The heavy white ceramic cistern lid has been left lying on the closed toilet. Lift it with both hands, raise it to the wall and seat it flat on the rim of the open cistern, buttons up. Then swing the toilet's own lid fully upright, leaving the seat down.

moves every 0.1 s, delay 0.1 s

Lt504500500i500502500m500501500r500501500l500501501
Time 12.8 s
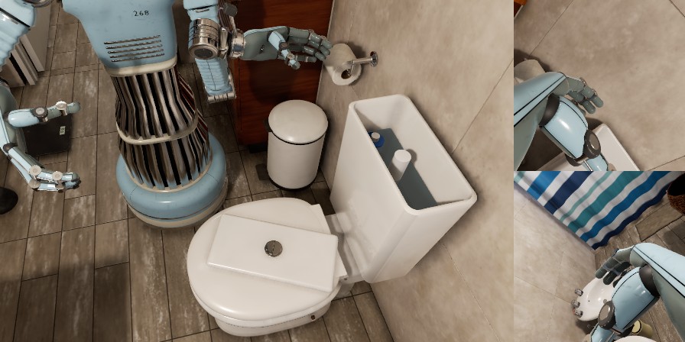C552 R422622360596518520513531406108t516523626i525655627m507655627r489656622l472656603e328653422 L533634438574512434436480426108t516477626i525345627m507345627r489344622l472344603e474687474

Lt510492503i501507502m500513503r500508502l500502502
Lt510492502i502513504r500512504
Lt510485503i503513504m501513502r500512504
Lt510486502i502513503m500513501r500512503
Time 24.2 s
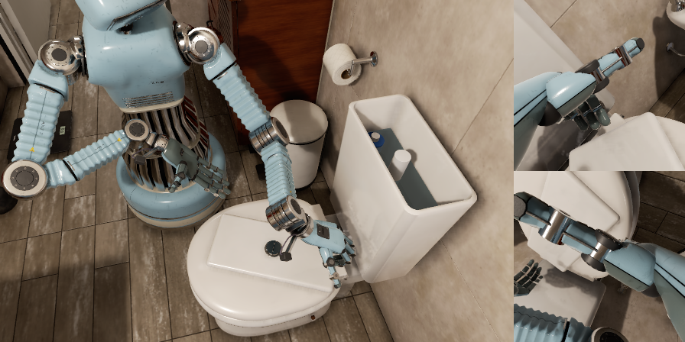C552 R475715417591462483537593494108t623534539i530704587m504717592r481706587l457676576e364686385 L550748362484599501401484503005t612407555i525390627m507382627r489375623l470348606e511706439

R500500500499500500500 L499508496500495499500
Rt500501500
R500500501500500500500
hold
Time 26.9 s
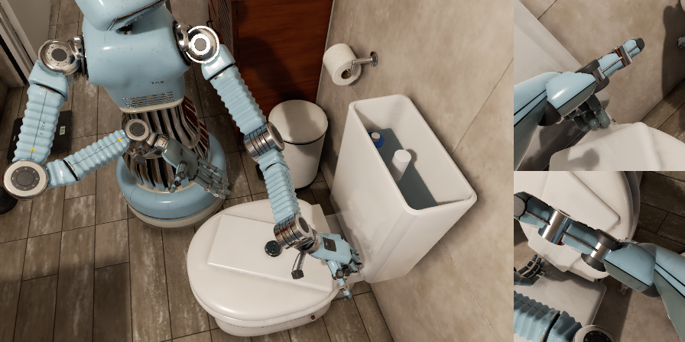C552 R475715417591462483537593493108t623535539i530704587m504717592r481706587l457676576e364686385 L556756359484599499402484494005t612407555i525390627m507381626r489375623l470348606e508703432

L500508500m500501501
L497505501
L492502502
L487500503
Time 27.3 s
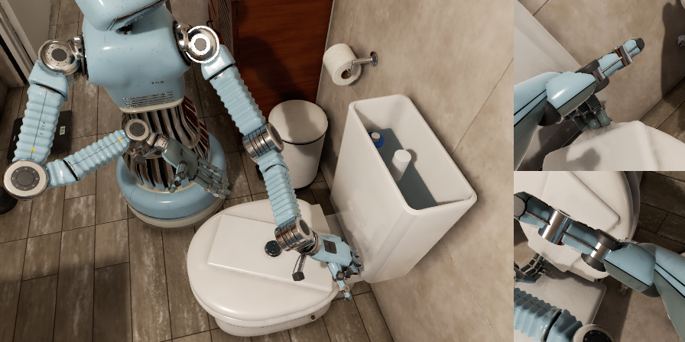C552 R475715417591462483537593493108t623535539i530704587m504717592r481706587l457676576e364686385 L556759359484599499401484494005t612407555i525390627m506382627r489375623l470348606e507703431

L483500504
L478501505i499503500m500502499
L473502507i498509500m499509499r500502499
L470504507i498511499r500503499
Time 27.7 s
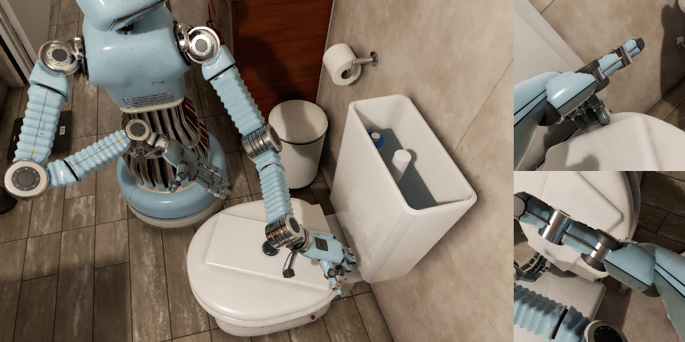C552 R475715417591462483537593493108t623535539i530704587m504717592r481706587l457676576e364686385 L550758360486599498401485495011t612407555i526384628m507376627r489374623l470348606e506707434

L473503505i499511498m499507499r500504499
L477502504i499512498m500507499r500501500
L480501503i499512498m500510498r500502501
L484499499i499512498m499512498r499506502
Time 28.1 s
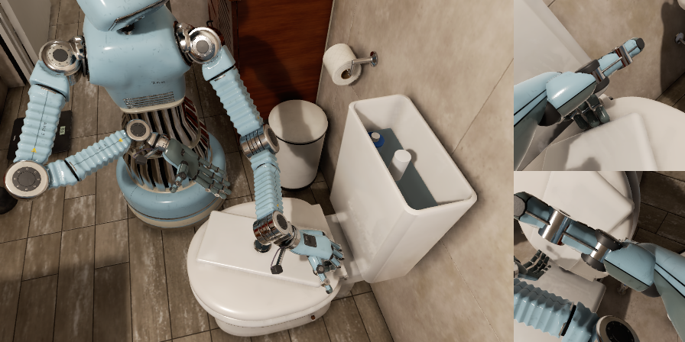C552 R475715417591463483537593493108t623535539i530704587m504717592r481706587l457676576e364686385 L545758363487599498401487494011t612407555i526383628m507377627r489373622l470348606e504711438

L483488496501506503500i499513498r499508502
R497500500 L481474495501514503500r499510501
R497500501500501500500 L473476496501518504500r499512500
R497502501500502500500 L465490497502519504500e504505511
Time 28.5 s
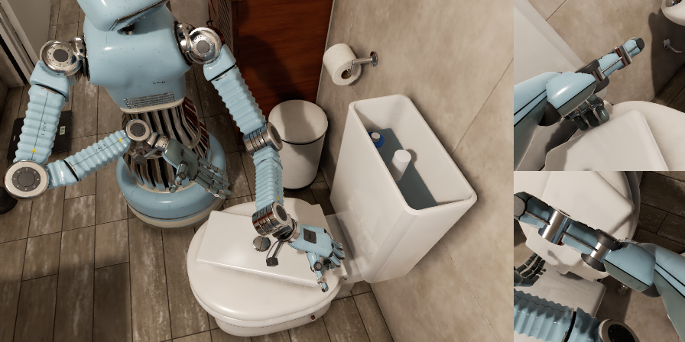C552 R475715417591463483537593493108t623535539i530704587m504717592r481706587l457676576e364687385 L543751363486599501401486507012t612407555i526380628m506377627r488375623l470348606e507710440

R497503500 L458501497502519504500r500510499e501507512
R496503499500502499500 L451505497502519506500r502510499
R497497500500500500500 L501499500500497500500
R497496500 L506503499
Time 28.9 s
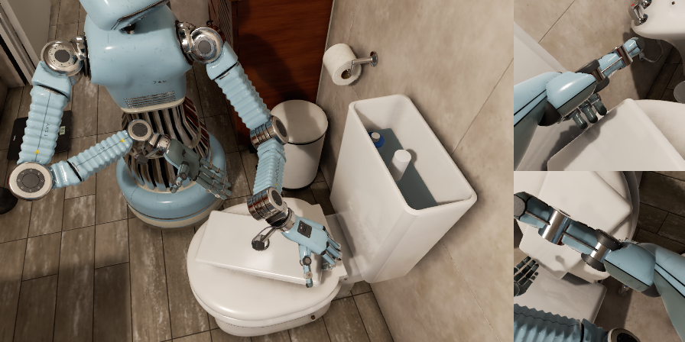C552 R475717418591463482537593493108t623535539i530704587m504717592r481706587l457676576e365688386 L540747363489599505404488527022t612408555i526369627m506369628r488373622l470348606e511711446

R496497499 L493499497i499519498
R500499501 L497497501i500505500
R506500503 L509500506
R507500504500499500500 L517502512500497502500
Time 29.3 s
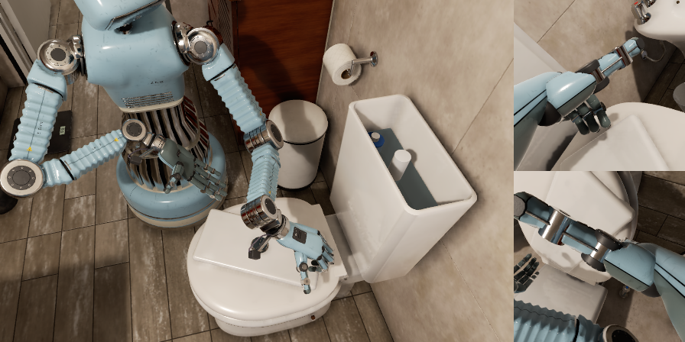C552 R473716417591463482536593493108t623535539i530704587m504717592r481706587l457676576e362687386 L538748361488599504403487520000t612407555i525394627m506389625r489384622l470348606e508711442

R504499503 L523504516500495505500
L526507517500494506500
R500500500 L524508516500493506500
L521509515500494506500
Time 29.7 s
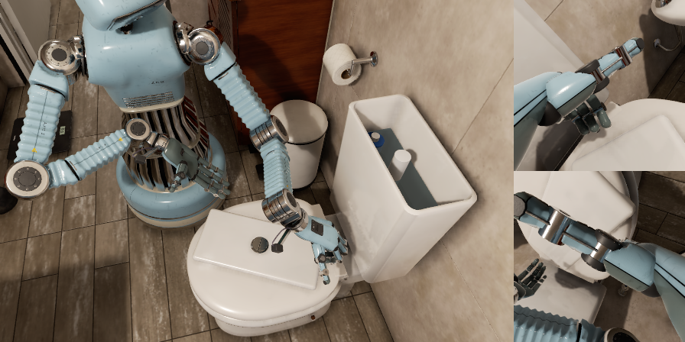C552 R475716417591463482536593493108t623535539i530704587m504717592r481706587l457676576e364687386 L548750368481598503403480513000t612407555i525394627m506389625r489384622l470348606e511711446

R499500500 L519512513500495505500
L514514510500496504500
L505514506
L500511503
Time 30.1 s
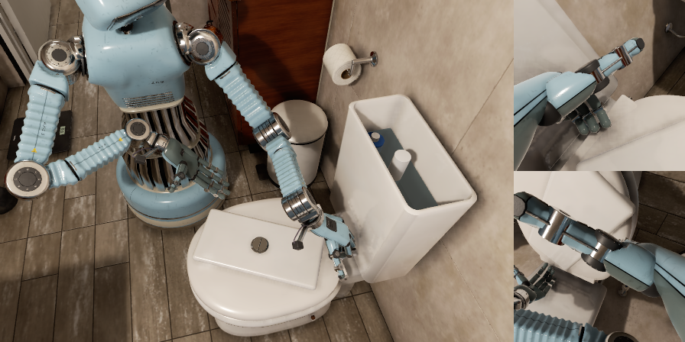C552 R474716417591463481536593493108t623535539i530704587m504717592r481706587l457676576e364688386 L555756373473596501404473506000t612407555i525394627m506389625r489384622l470348606e514710448

hold
hold
hold
L499500500
L496500501
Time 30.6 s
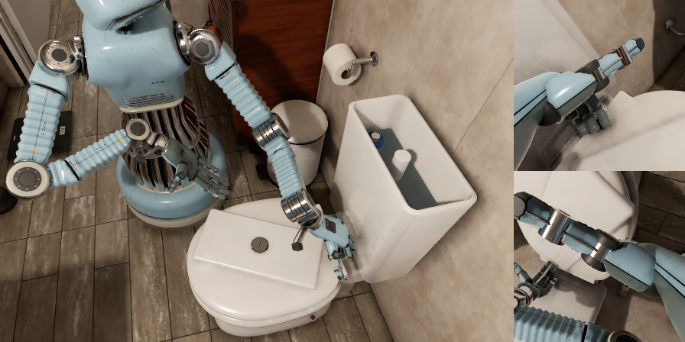C552 R474716417591463481536593493108t623535539i530704587m504717592r481706587l457676576e364688386 L554758373473596501404473506000t612407555i525394627m506389625r489384622l470348606e513711449

L495500501
L495499501
L494499501
L494500502
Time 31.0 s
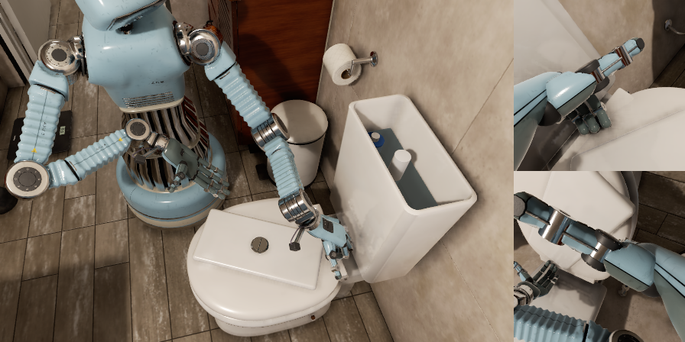C552 R474716417591463481536593493108t623535539i530704587m504717592r481706587l457676576e364688386 L552758373473596501404473506000t612407555i525394627m506389625r489384622l470348606e512712449

L495501502
L495501502
L494501502
L494501501
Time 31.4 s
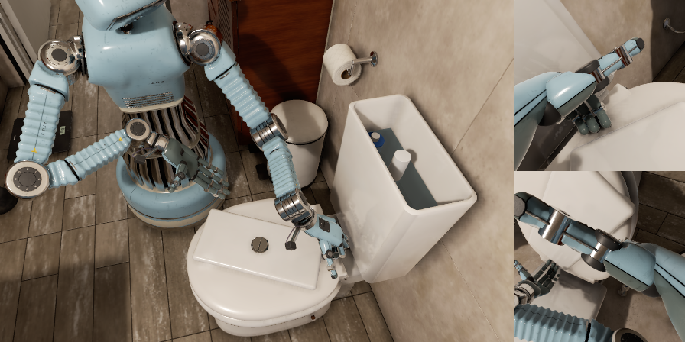C552 R474716417591463481536593493108t623535539i530704587m504717592r481706587l457676576e364688386 L550758374473596501404473506000t612407555i525394627m506389625r489384622l470348606e512713450

L495500501
L494500502
L493501502
L492501502
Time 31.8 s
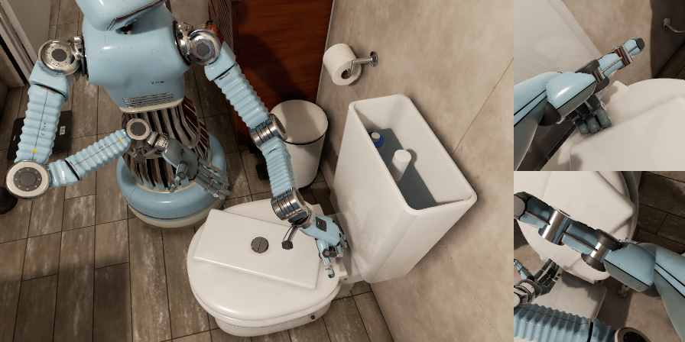C552 R475716417591463481536593493108t623535539i530704587m504717592r481706587l457676576e364688386 L548758374474597501404474506001t612407555i525392627m506387626r489384622l470348606e511714451

L492501502
hold
L496501500
hold
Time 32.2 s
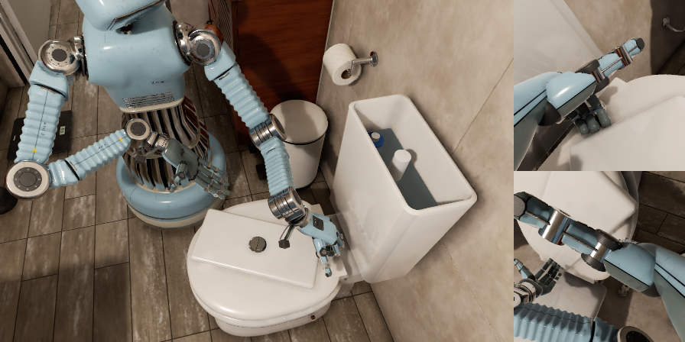C552 R474716417591463481536593493108t623535539i530704587m504717592r481706587l457676576e364688386 L547758375474597501404474506002t612407555i525392627m506387626r489384622l470348606e510715452

hold
L495501500
L492501501
L491501501
hold
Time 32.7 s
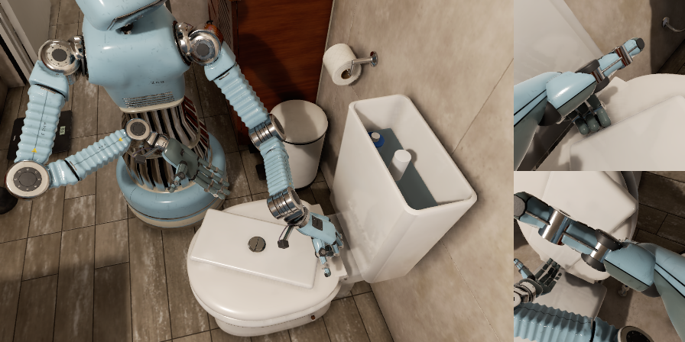C552 R474716417591463481536593493108t623535539i530704587m504717592r481706587l457676576e364688386 L546758375474597501404474506002t612407555i526391627m506387626r489384622l470348606e510715452

R500499501500499500500 L502500500
L508496498
L505480496500507500500m500501500e512491501
R499500500 L497466496500514500500
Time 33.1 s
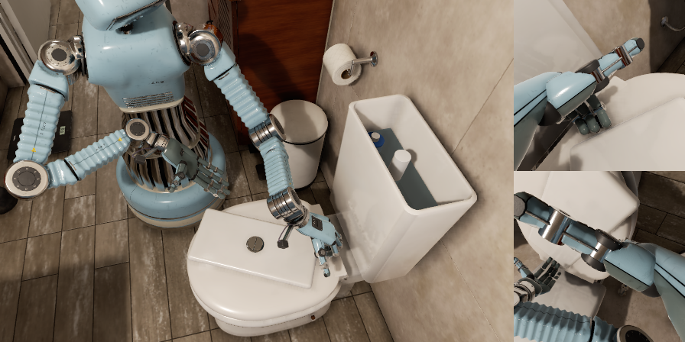C552 R474716418591463482536593493108t623535539i530704587m504717592r481706587l457676576e364687386 L546758375473596501404473506000t612407555i525394627m506389625r489384622l470348606e510714451

R500500500500501499500 L485474496500517500500
R500502500 L475491494500517500500
R499503501500501500500 L471499494500517500500
R498503501500502500500 L470499493500517501500
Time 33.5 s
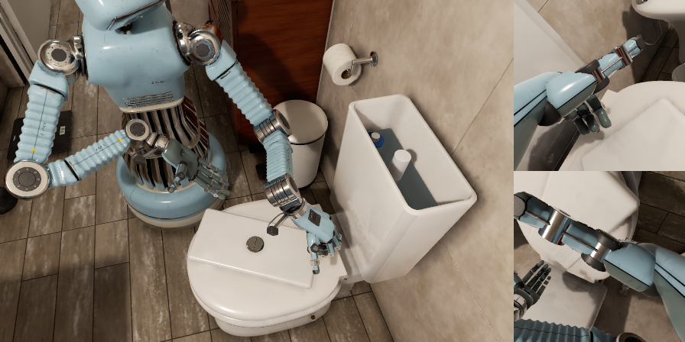C552 R474716417591462481537593493108t623535539i530704587m504717592r481706587l457676576e364688387 L540748373475597507408474528000t612407555i525394627m506389625r489384622l470348606e514713454

R497504500500503500500 L469499493500517501500
R497505500500503500500 L469500493500517500500
R496505500500504500500 L468500493500517500500
R496506500500504500500 L469500493500517501500
